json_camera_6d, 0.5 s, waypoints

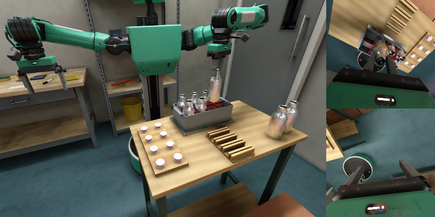R -461 -80 621, 4 88 48, -96 17 -23, 110. L 240 -162 690, 4 88 48, -76 34 -56, 32. Base. Camera 466, -4 -88 -48
{"right": {"position": [-0.461, -0.080, 0.621], "rotation": [0.284, 0.450, -0.846, -0.958, 0.169, -0.232], "gripper": 0.110}, "left": {"position": [0.240, -0.162, 0.690], "rotation": [0.654, 0.338, -0.677, -0.756, 0.336, -0.562], "gripper": 0.032}, "base": [0.000, 0.000, 0.000]}

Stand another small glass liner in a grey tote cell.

{"right": {"position": [-0.461, -0.080, 0.621], "rotation": [0.284, 0.450, -0.847, -0.958, 0.168, -0.232], "gripper": 0.110}, "left": {"position": [0.240, -0.108, 0.718], "rotation": [0.654, 0.338, -0.677, -0.756, 0.336, -0.562], "gripper": 0.000}, "base": [0.000, 0.000, 0.000]}
